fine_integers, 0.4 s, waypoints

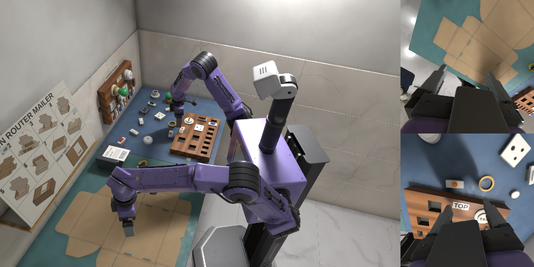R 304 -542 93, 0 0 -100, 0 -100 0, 74. L 554 141 273, 0 0 -100, 0 -100 0, 94. Base. Camera 473 655 1162, -18 -70 -69, -98 18 7
30397,-54193,9264,31386,-54,-59,7418,55381,14057,27316,-31410,-2,-7,9400,0,0,0

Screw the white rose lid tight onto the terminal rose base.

47364,-48962,8212,30628,7066,18,7417,55396,14039,27314,-31416,-8,9,9400,9,0,2
